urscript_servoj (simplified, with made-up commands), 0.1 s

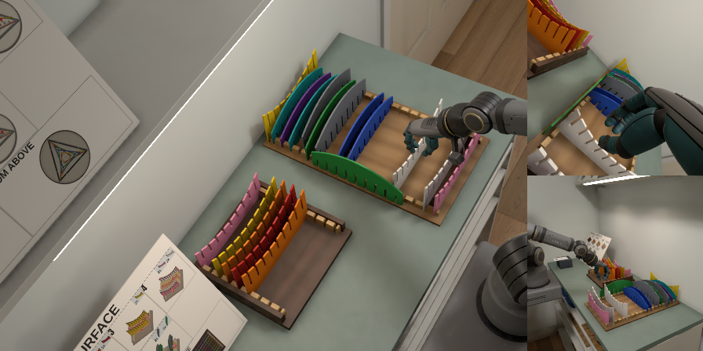R joints 130 46 93 131 -43 25 -12, 369 -206 169, 6 0 -100, 100 0 6, 13, tips 13 26 104, 18 52 106, 3 52 105. Torso joints 580. Base. Camera 10 623 1453, 40 -40 -83, -83 -55 -14
servoj([2.2613, 0.8019, 1.6298, 2.2930, -0.7586, 0.4349, -0.2169])
rq_move(214)
set_thumb([0.013, 0.026, 0.104])
set_index([0.018, 0.052, 0.106])
set_middle([0.003, 0.052, 0.105])
set_torso([0.580])
set_base([0.000, 0.000, 0.0000])

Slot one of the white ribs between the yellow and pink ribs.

servoj([2.3521, 0.9209, 1.5628, 2.2967, -0.8084, 0.4755, -0.3508])
set_middle([0.003, 0.053, 0.105])
set_base([0.000, 0.000, -0.0001])
